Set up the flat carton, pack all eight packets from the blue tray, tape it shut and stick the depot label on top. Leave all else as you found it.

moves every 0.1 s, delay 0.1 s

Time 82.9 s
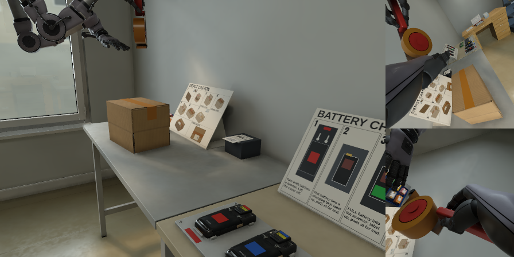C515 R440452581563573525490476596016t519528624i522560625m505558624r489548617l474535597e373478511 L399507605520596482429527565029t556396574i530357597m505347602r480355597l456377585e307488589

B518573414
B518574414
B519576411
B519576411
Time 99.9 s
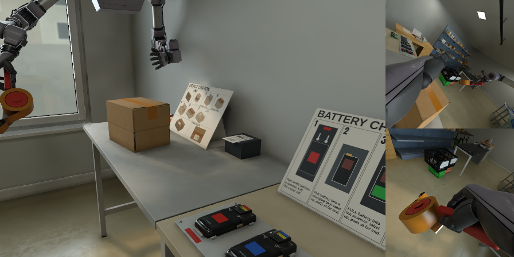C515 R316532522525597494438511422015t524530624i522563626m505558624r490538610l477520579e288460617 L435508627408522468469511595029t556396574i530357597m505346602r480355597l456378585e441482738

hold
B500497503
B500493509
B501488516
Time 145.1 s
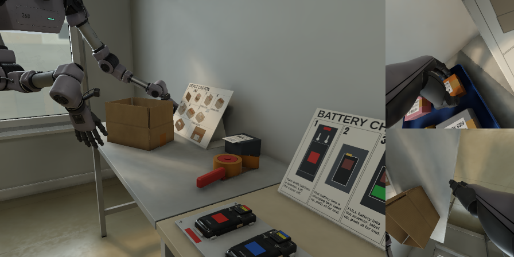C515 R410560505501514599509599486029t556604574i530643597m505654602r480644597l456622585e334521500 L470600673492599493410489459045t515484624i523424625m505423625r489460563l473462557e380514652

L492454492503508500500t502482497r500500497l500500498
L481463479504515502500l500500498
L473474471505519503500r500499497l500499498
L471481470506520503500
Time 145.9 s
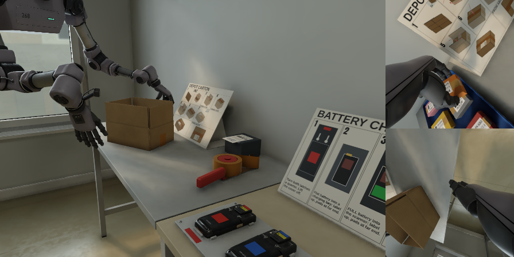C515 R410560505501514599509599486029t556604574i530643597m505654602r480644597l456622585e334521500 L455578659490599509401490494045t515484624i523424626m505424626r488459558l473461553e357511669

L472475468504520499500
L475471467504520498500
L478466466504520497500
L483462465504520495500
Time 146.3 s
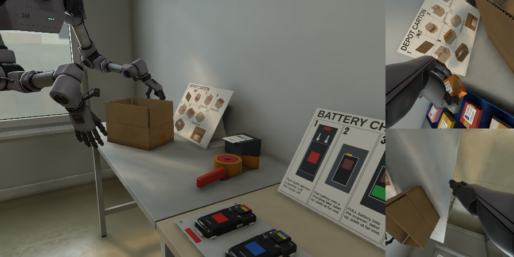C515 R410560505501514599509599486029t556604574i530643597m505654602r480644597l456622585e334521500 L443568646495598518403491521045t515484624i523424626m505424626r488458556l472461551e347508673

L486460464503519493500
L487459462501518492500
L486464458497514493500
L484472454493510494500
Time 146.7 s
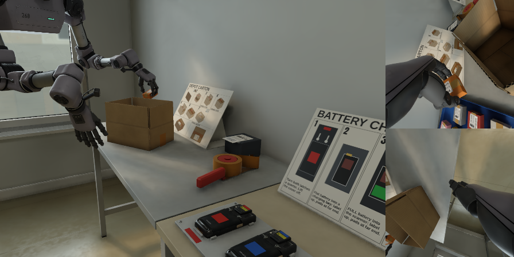C515 R410560505501514599509599486029t556604574i530643597m505654602r480644597l456622585e334521500 L438552631510597522411498546045t515484624i523424626m505424626r488458556l472461551e341509673

L484483448488505496500
L485493446485501499500
L489504446485499502500
L493515450488498505500
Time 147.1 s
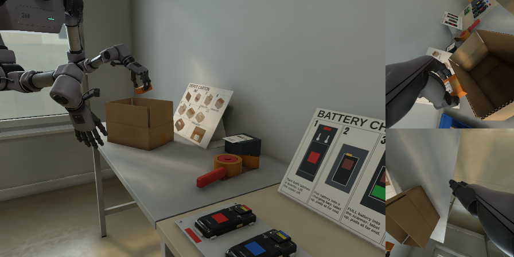C515 R410560505501514599509599486029t556604574i530643597m505654602r480644597l456622585e334521500 L432544611517598507416511553045t515484624i523424626m505424626r488458556l472461551e332520651

L497532461493498510500
L499546474499499514500
L501555490504500515500
L501558499507501515500
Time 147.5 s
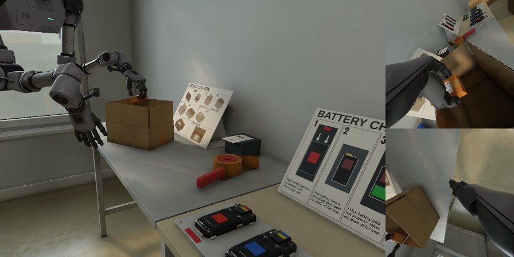C515 R410560504501514599509599486029t556604574i530643597m505654602r480644597l456622585e334521500 L429555594505600497413506550045t515484624i523424626m505424626r488458556l472461551e330526626

L501559504507501514500
L502557504506500511500
L501554504505500509500
L500549504504500507500
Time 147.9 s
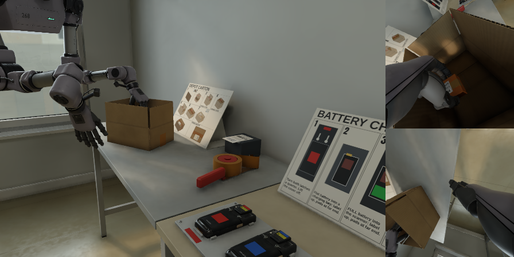C515 R410560505501514599509599486029t556604574i530643597m505654602r480644597l456622585e334521500 L429580595485599506415484550045t515484624i523424626m505424626r488458556l472461551e338527623

L499542505503500506500
L499532505502500504500
L499518503
hold
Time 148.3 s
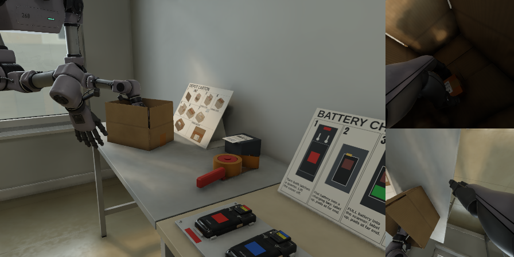C515 R410560505501514599509599486029t556604574i530643597m505654602r480644597l456622585e334521500 L429597596476597510417474549045t515484624i523424626m505424626r488458556l472461551e344527622

hold
hold
Lt501490499i500505499m500505499r500499500
L500500500t500499500i500501500m500501500r500499500
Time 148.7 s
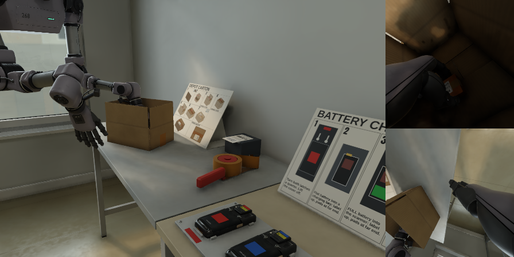C515 R410560505501514599509599486029t556604574i530643597m505654602r480644597l456622585e334521500 L429599597476597510417474549045t515484624i523424626m505424626r488458556l472461551e344527622

Lt500501500i500499500m500499500r500501500
Lr500501500
Lt500501500i500499500m500499500
Li500499500m500499500
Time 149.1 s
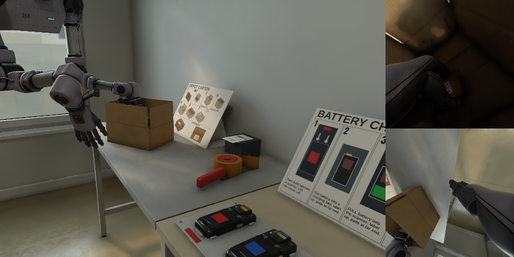C515 R410560505501514599509599486029t556604574i530643597m505654602r480644597l456622585e334521500 L429599597476597510417474549049t515487624i523423626m505422626r488458556l472461551e344527622

Lt500504500i500495500m500496500
Lt500506500i501493500m500493500r500501504l500501504
Lt500505500r500501505l500502505
Lt500502500r500502506l501502505
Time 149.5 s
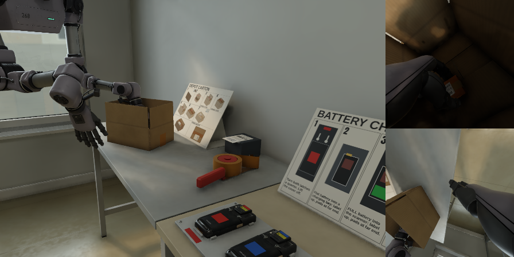C515 R410560505501514599509599486029t556604574i530643597m505654602r480644597l456622585e334521500 L429599597476597510417474549059t515491625i524417626m505417626r488459558l473461553e344527622

Lt500499500r500501506l500501505
hold
L500490499500500499500
L501469496498500496500
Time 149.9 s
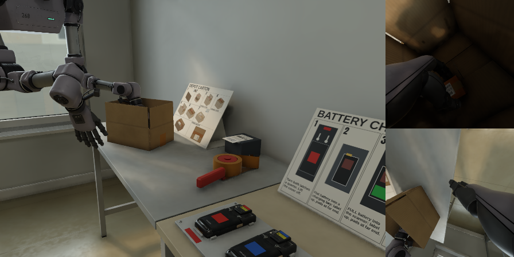C515 R410560505501514599509599486029t556604574i530643597m505654602r480644597l456622585e334521500 L429598597476597510417474549061t515491625i524416626m505415626r489460565l473463559e344527622

L501451494497500493500r500500501
L500444495496500492500
L499443495495500491500
L498443496494499489500
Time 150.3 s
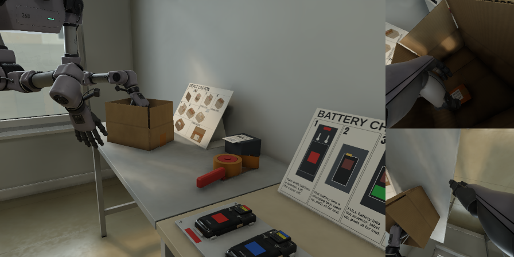C515 R410560505501514599509599486029t556604574i530643597m505654602r480644597l456622585e334521500 L429579595486599506415485550060t515491625i524416626m505415626r489460566l473463559e338527622

L498444498493499488500
L498444501493500486500
L500449511496502486500
L502459526501504487500
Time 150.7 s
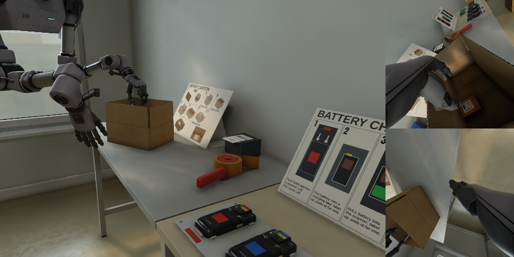C515 R410560505501514599509599486029t556604574i530643597m505654602r480644597l456622585e334521500 L429556594505600497414505550060t515491625i524416626m505415626r489460566l473463559e331526625

L505470540506507489500
L509484548511509493500
L513496550514509497500
L517505550514507501500
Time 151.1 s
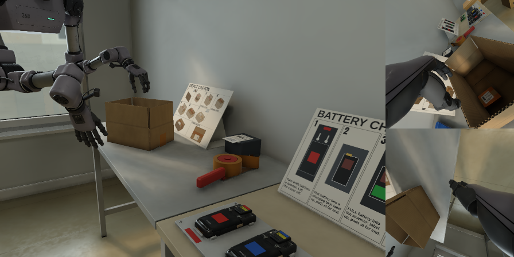C515 R410560505501514599509599486029t556604574i530643597m505654602r480644597l456622585e334521500 L432546611518598507420510559061t515491625i524416626m505415626r489460566l473463559e332520651

L520513549511503504500
L523521546506498506500
L523527542502492507500
L522532541499487508500
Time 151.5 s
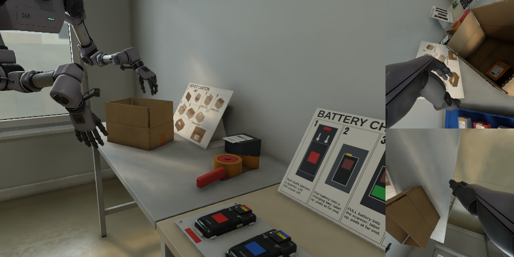C515 R410560505501514599509599486029t556604574i530643597m505654602r480644597l456622585e334521500 L440552631512598519421498562061t515491625i524416626m505415626r489460566l473463559e345504678

L520533540496484507500
L519533541495483506500
L517530542495483505500
L516527542495482505500
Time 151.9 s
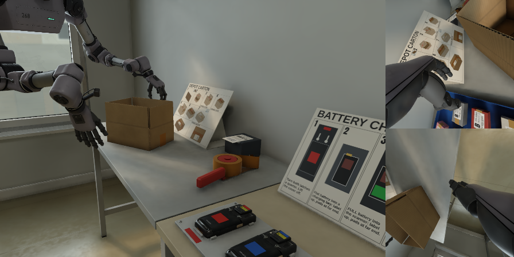C515 R410560505501514599509599486029t556604574i530643597m505654602r480644597l456622585e334521500 L448566647498599514410492543061t515491625i524416626m505415626r489460566l473463559e353500682

L514525544495481504500
L513521544495481503500
L511518545496481502500
L510515545496481501500
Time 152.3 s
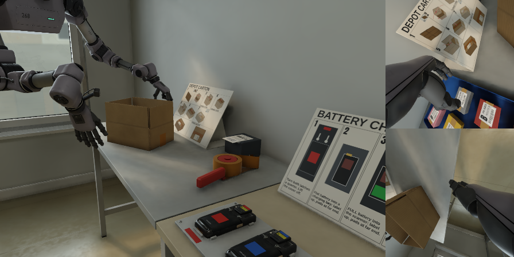C515 R410560505501514599509599486029t556604574i530643597m505654602r480644597l456622585e334521500 L453575665489599504402488519061t515491625i524416626m505415626r489460566l473463559e358499682

L509513545496481500500
L508511546496481500500
L506509546497481500500
L504507546497481499500
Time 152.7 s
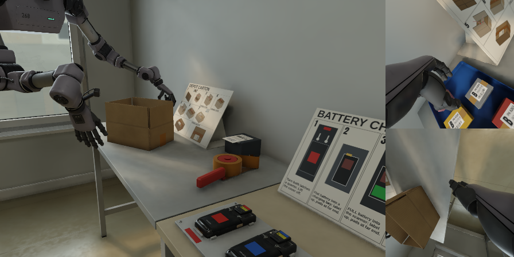C515 R410560505501514599509599486029t556604574i530643597m505654602r480644597l456622585e334521500 L457581684488599495401488493061t515491625i524416626m505415626r489460566l473463559e362497683

L503505547497481498500
L502504548497481497500
L501502539498485497500
L499501520499492499500
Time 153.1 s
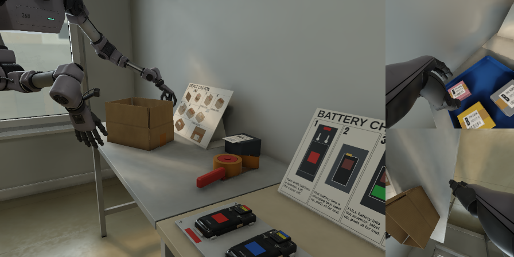C515 R410560505501514599509599486029t556604574i530643597m505654602r480644597l456622585e334521500 L458582702493599487406489467061t515491625i524416626m505415626r489460566l473463559e366496683

hold
hold
hold
L500517497500502500500
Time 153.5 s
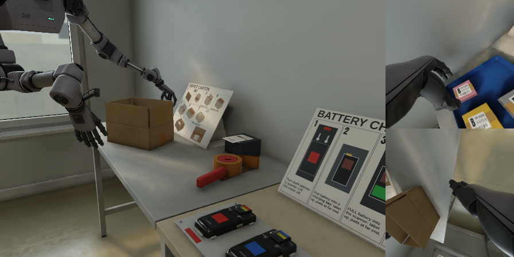C515 R410560505501514599509599486029t556604574i530643597m505654602r480644597l456622585e334521500 L458583705494599486408489464061t515491625i524416626m505415626r489460566l473463559e367495683

L501533493500504500500
L501536491
L501527495
L500521501
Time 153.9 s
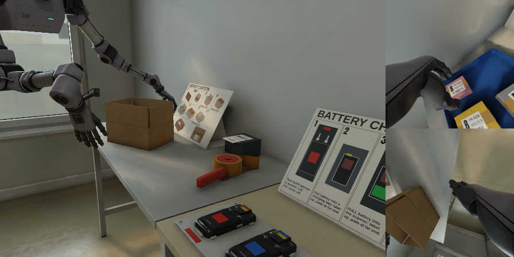C515 R410560504501514599509599486029t556604574i530643597m505654602r480644597l456622585e334521500 L458594703494599486406489467061t515491625i524416626m505415626r489460566l473463559e372502675

L499520501
L500513499
hold
hold
